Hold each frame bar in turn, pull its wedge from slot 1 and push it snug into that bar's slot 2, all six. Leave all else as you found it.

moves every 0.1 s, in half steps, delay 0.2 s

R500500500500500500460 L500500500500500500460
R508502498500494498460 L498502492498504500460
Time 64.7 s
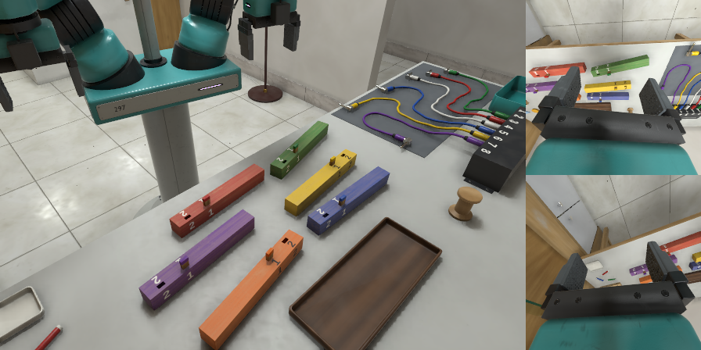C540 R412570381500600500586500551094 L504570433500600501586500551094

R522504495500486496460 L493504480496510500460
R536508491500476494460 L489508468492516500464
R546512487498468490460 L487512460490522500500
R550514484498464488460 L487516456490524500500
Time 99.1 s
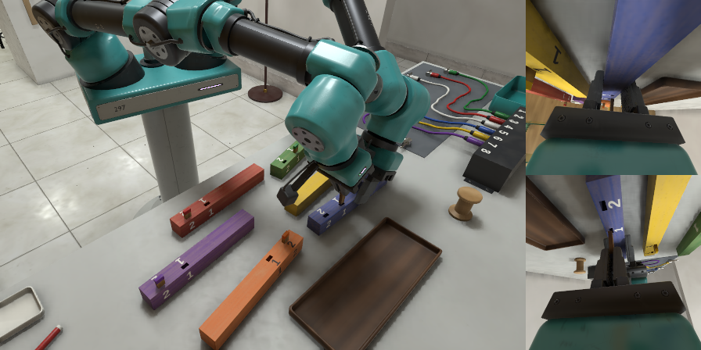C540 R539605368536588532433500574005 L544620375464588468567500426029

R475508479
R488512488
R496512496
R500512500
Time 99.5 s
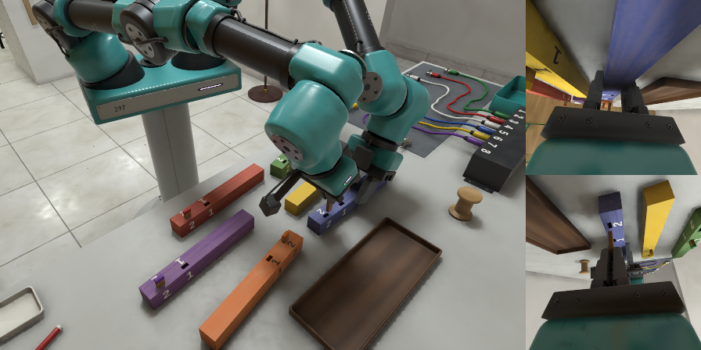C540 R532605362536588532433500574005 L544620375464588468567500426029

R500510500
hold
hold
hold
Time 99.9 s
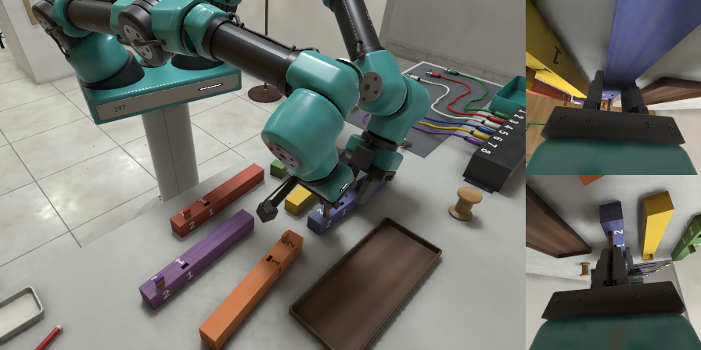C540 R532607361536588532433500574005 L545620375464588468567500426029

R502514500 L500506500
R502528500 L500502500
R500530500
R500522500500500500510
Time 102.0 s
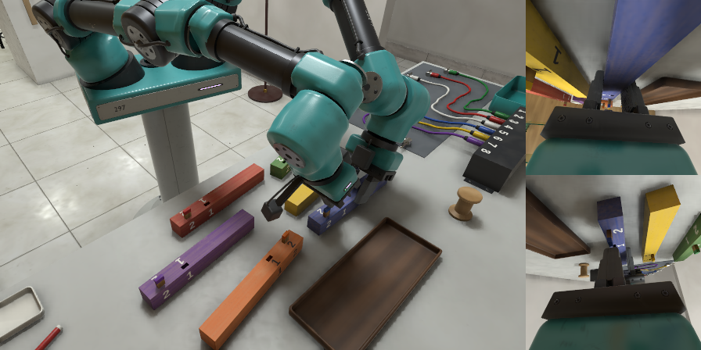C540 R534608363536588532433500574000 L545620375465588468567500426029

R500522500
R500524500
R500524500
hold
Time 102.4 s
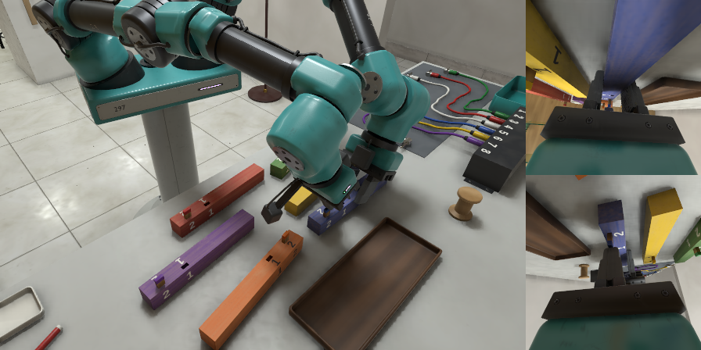C540 R534609363536588531433501574000 L545620375464588468567500426029

hold
R500506502 L500502500500500500517
R500492502
R500488500
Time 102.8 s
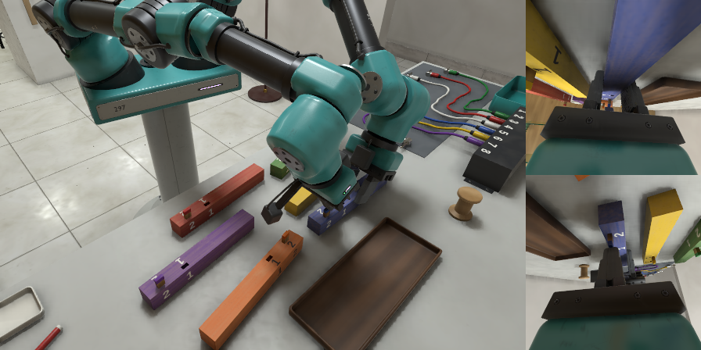C540 R534610363536588532433501574000 L545620375464588468567500426030

hold
hold
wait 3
R500492500500500500540 L506468504
R500486504500500500540 L508440512500500500475
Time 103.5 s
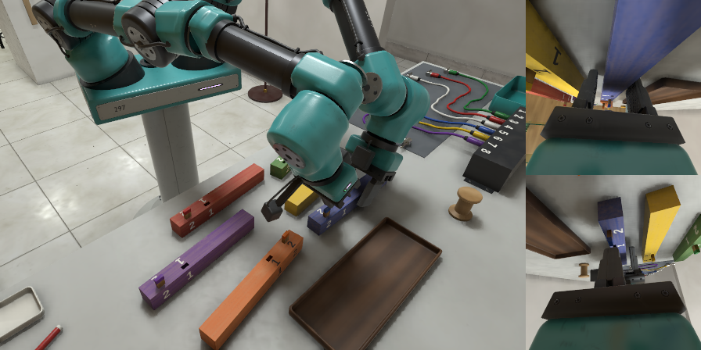C540 R534608363535588532433500574000 L544620375464588468567500426046

R499484526500498500540 L501438526500496500500
R497488546500494500540 L489456536502494498500
R494490564500490500500 L482466553502492498500
R491500580500488500500 L474482571504488498500
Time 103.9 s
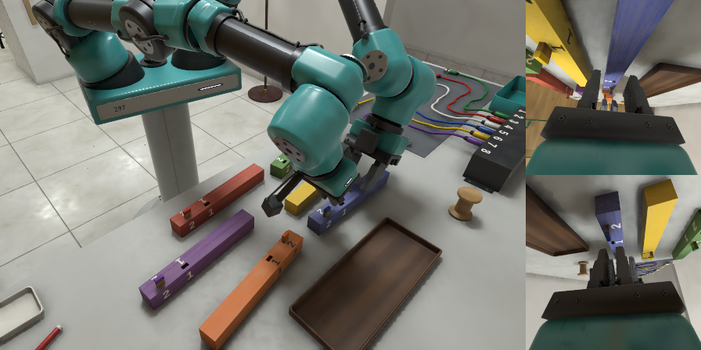C540 R534606365535588532432500574016 L545611378465588468568500426034

R491504584500488500500 L473496579504488496500
R492512566500490500500 L476508565504490496500
R495512542 L485512542
R497506520502498502500 L495506518
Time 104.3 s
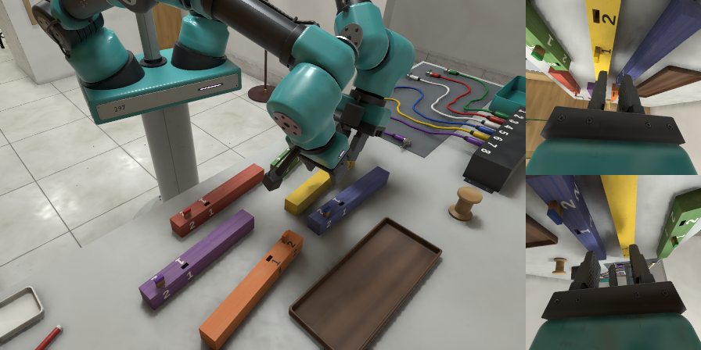C540 R532606381533588535427501568047 L540606392470589467573500432021

L498502504
R500500500500498500500
R500500498
R500500498500500500500
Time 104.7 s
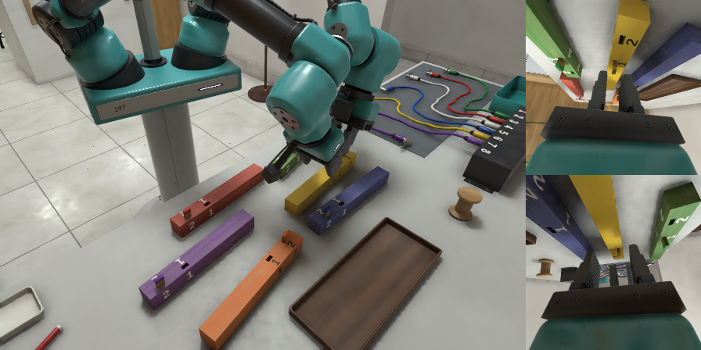C540 R531607387531588536425500566047 L538608398471590467575500434021

R502508500 L500504498
R504524504 L498512498500498500500
R506538508 L498520496
R508546510 L496524494
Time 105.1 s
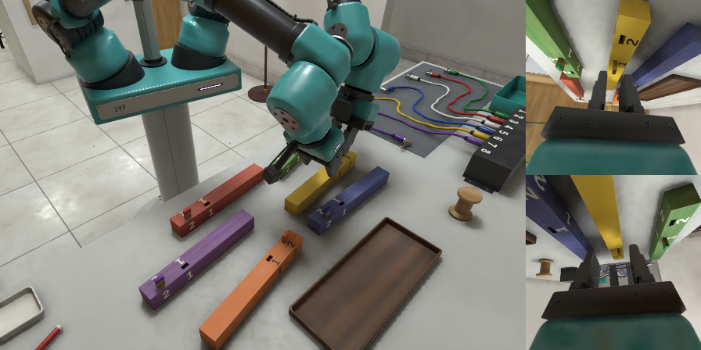C540 R531608387531588536425500566047 L538608398471590467575500434021

R508544510 L496522494
R506532506 L496516496
R504520504 L498510498
R502508502
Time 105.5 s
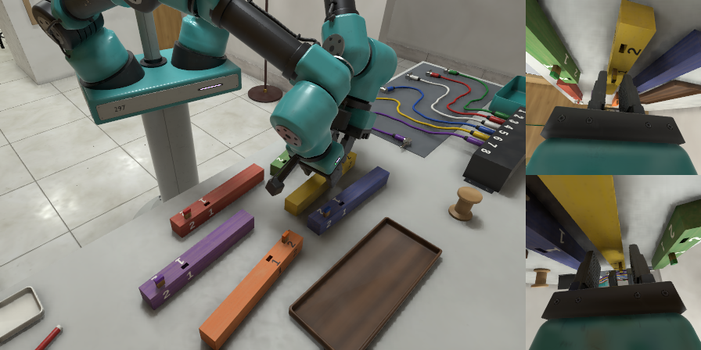C540 R533617389531588536425500566047 L537613397471590467575500434021

hold
R500500500
R500500500500500500460 L500500500500500500478
R500500500500500500460
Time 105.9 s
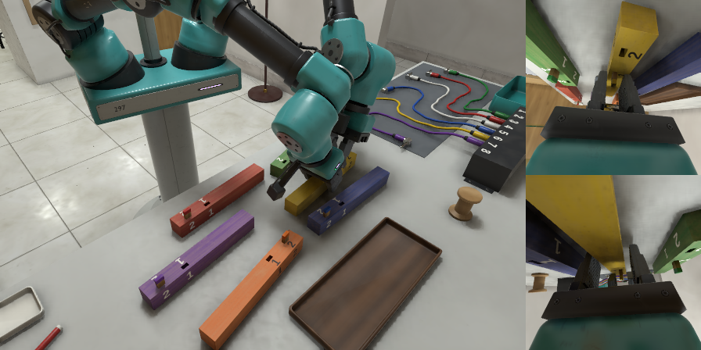C540 R533619389531588536425500566047 L537614396472590467575500434021

R500500500500500500460
hold
hold
hold
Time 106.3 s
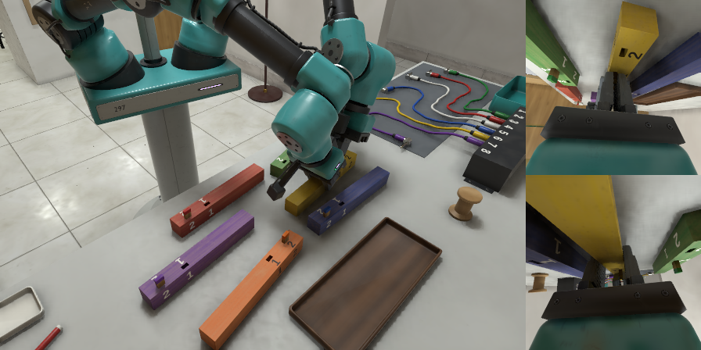C540 R533619389531588536425500566030 L537614396472590467575500434005

R500502500
R500508500
R500512500
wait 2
L500492500
L500482500
L500466500
L500460502
L504466504
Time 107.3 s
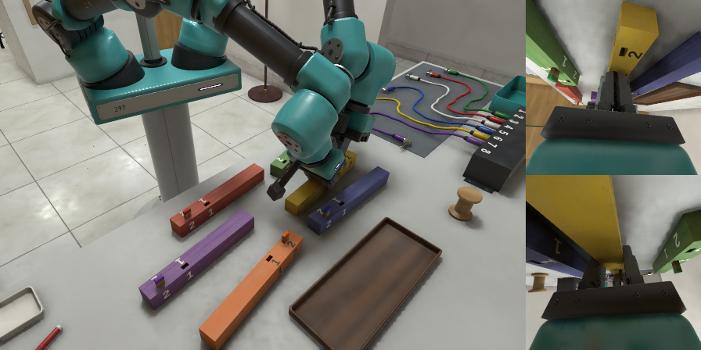C540 R533619389531588536425500566029 L537613396471590467575500434005

L510474510
L523484525
L533494537
L531504535
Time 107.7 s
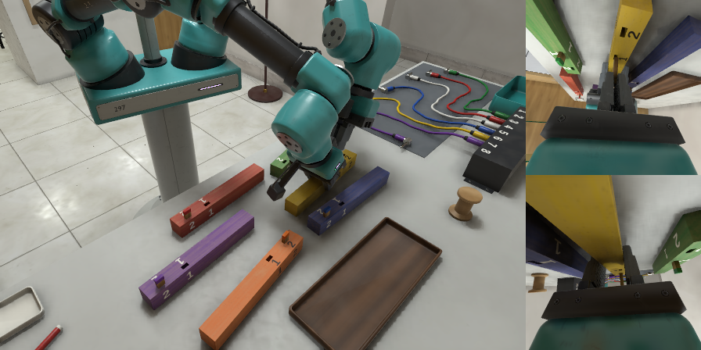C540 R533619389531588536425500566029 L538605397472590467575500434005

L521508523
L512510512
L504512504
R500512500 L500514500
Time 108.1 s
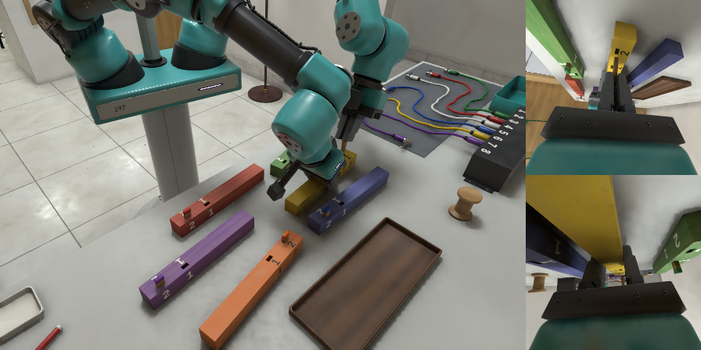C540 R533619389531588536425500566029 L544605404471590467575500434005

L500512500
hold
hold
hold
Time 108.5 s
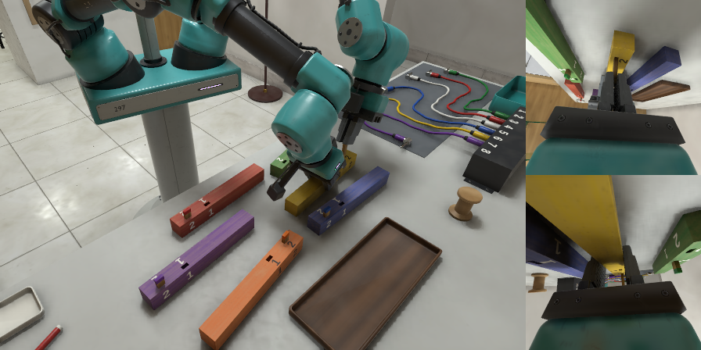C540 R533619389531588536425500566029 L545608405471590467575500434005

R500506500 L500514498
R500502500 L500528498
L500530500
L500522500500500500510
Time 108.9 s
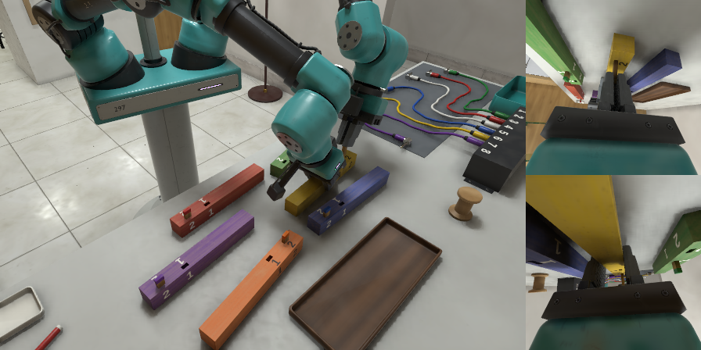C540 R533619389531588536425500566029 L545610405471590467575500434005

L500512500500500500509
hold
hold
L500498500
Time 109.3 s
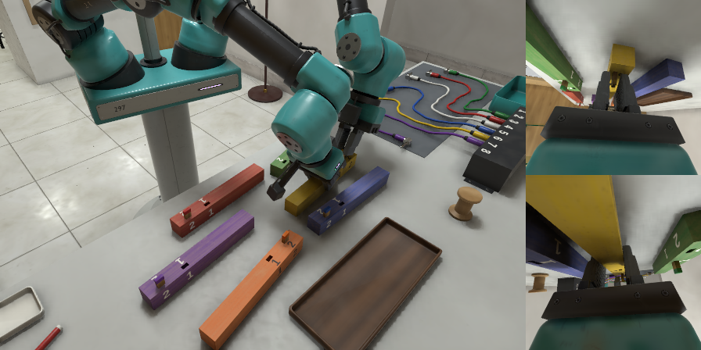C540 R533619389531588536425500566029 L544614405471590467575500434014

L494480492
L488464486500500500486
L492470490
L498490496
hold
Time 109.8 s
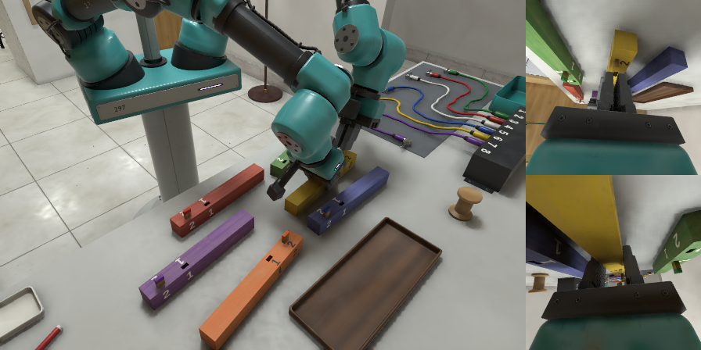C540 R533619389531588536425500566029 L543609403472590467575500434001

hold
hold
L500508500
L500516500
L500520500
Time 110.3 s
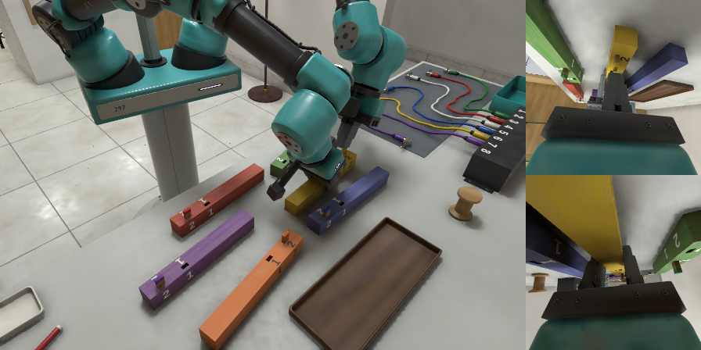C540 R533619389531588536425500566029 L543609403471590467575500434000

L498522500
L498522500
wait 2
R500502500500500500517 L498506500
L498492500
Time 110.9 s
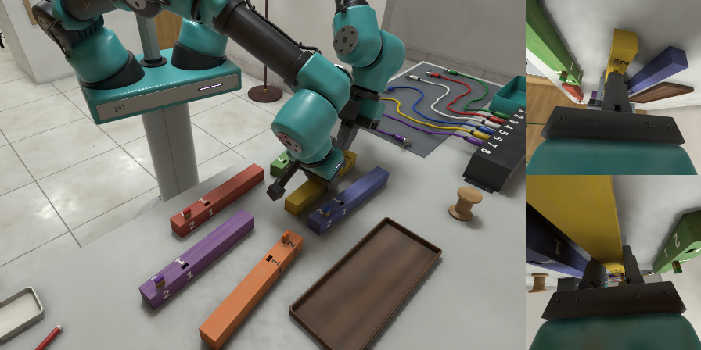C540 R533619389531588536425500566029 L543610403472590467575500434000

L498488500
hold
hold
hold
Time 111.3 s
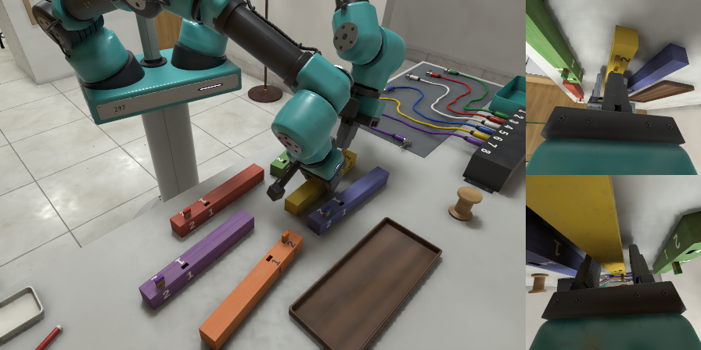C540 R533620389531588536425500566046 L543609403471590467575500434000

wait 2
R496468494 L500492500500500500540
R490438494500498500475 L496486504500500500540
R479434517498496500500 L477482525498496500540
R469452547496492502500 L457486547496490502535
R460466573496488504500 L440492564496488504500
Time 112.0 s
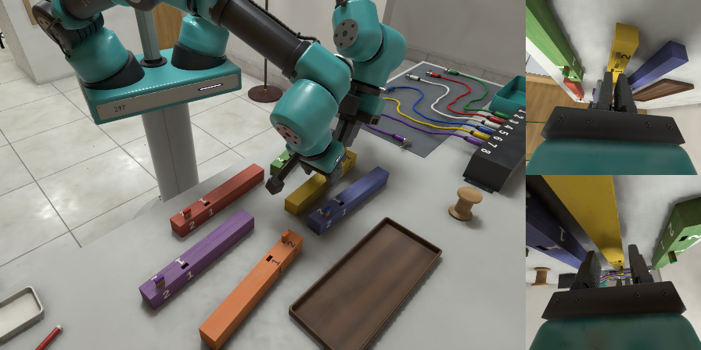C540 R533615388532588536425500566045 L543607403471590467575500434007

R455486585496486504500 L434504568496488504500
R458502573496488502500 L444510558496490502500
R470510551498492502500 L463512541498494502500
R485512526 L481510521500496502500
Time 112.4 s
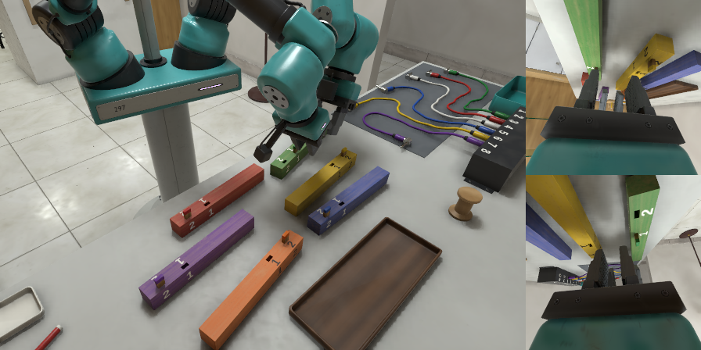C540 R524606402527589536420500559021 L531606415472588462581500441047

hold
R500500500
hold
R500500500 L500502500
